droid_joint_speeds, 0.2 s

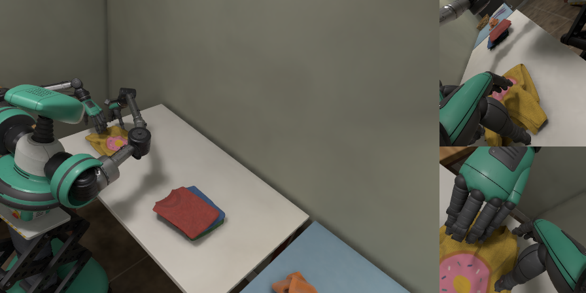R joints 109 3 -86 61 102 -71 -22, 573 122 86, -5 -17 -98, 19 97 -18, 96, tips 15 -11 123, 21 99 126, 4 103 125, -13 104 122, -28 101 104. L joints 80 66 -57 107 121 -78 -59, 470 178 81, -1 -14 -99, 10 99 -14, 96, tips 15 10 124, 21 -103 125, 4 -103 125, -12 -104 121, -27 -101 104. Torso joints 140. Base. Camera -484 -974 1197, 72 33 -61, 54 -82 18

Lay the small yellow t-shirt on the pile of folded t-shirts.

[-0.06, -0.28, 0.05, -0.49, 0.04, -0.03, -0.40, 0.00, 0.000, 0.000, 0.000, 0.000, 0.000, 0.000, 0.000, 0.000, 0.000, 0.000, 0.000, 0.000, 0.000, 0.000, 0.000, 0.03, -0.07, -0.03, 0.00, 0.02, 0.02, 0.02, 0.01, 0.000, 0.000, 0.000, 0.000, 0.000, 0.000, 0.000, 0.000, 0.000, 0.000, 0.000, 0.000, 0.000, 0.000, 0.000, 0.000, 0.000, 0.000, 0.00]
